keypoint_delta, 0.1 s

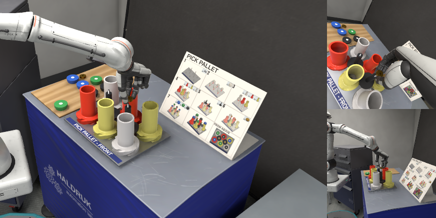R -83 854 1247, -1 100 0, 36 0 93, 22, tips 22 44 176, 33 87 178, 9 88 178, -14 61 79, -31 59 72. Base. Camera 1053, 4 59 81, 100 -6 0

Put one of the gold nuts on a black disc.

R501506500504500514493500486t501518495i499492497m499491497r500500500l501500500 B500500500
